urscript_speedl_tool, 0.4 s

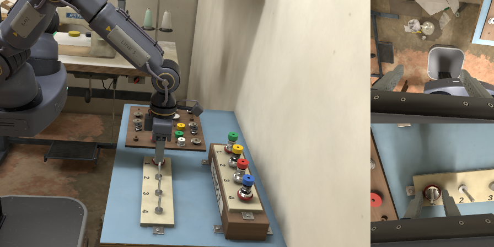R -11 558 890, 0 100 0, 6 0 -100, 37. L -201 327 1464, 0 100 0, 9 0 -100, 110. Base. Camera 1451, 5 46 89, 99 -11 0

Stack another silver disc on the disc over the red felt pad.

speedl(in_tool([-0.005, -0.107, -0.114, 0.00, 0.00, 0.00]), a=5) # right
rq_move(170) # right
speedl(in_tool([0.000, 0.000, 0.000, 0.00, 0.00, 0.00]), a=5) # left
rq_move(0) # left
set_base([0.000, 0.000, 0.000])
